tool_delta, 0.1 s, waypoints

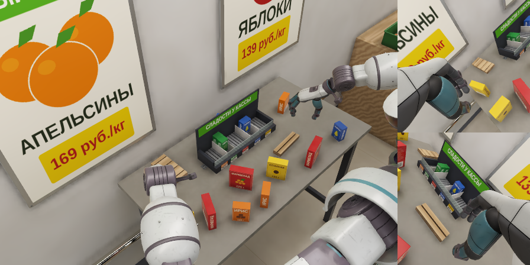R 417 1193 1296, -3 100 5, -94 -5 35, 71, tips 22 12 153, 34 104 155, 9 104 155. L -181 1067 781, 0 100 0, 41 0 -91, 20, tips 21 -38 153, 34 -78 154, 9 -79 155. Base. Camera 1338, -4 70 71, 100 5 0

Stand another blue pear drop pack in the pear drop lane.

R489462498502501520501t500500500i500500500m500500500 L500500500500500500499t500500500m500500500 B500500500
